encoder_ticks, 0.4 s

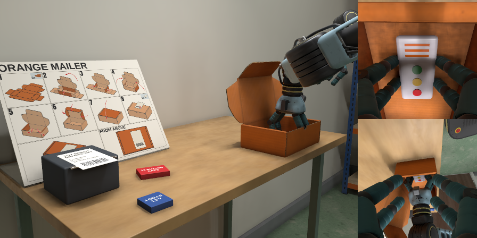R joints 8 66 -2 127 92 -84 -123, 399 -232 975, 15 47 -87, -95 31 0, 39, tips 19 -27 131, 19 28 131, -19 27 131, -19 -28 131. L joints 60 4 -81 76 57 -87 62, 453 -52 800, 6 -1 -100, -99 14 -6, 47, tips 19 31 131, 19 -32 131, -19 -32 131, -19 31 131. Torso joints 690. Base. Camera 120 947 1057, 60 -78 -19, -79 -61 -1
2144,2803,2026,3496,3090,1088,647,39,19,-27,131,19,28,131,-19,27,131,-19,-28,131,2733,2093,1122,2908,2694,1062,2750,47,19,31,131,19,-32,131,-19,-32,131,-19,31,131,690,0,0,2048

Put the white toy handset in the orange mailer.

2144,2803,2026,3496,3090,1088,647,39,19,-27,131,19,28,131,-19,27,131,-19,-28,131,2731,2094,1121,2908,2692,1065,2749,50,19,33,131,19,-34,131,-19,-34,131,-19,34,131,690,0,0,2048
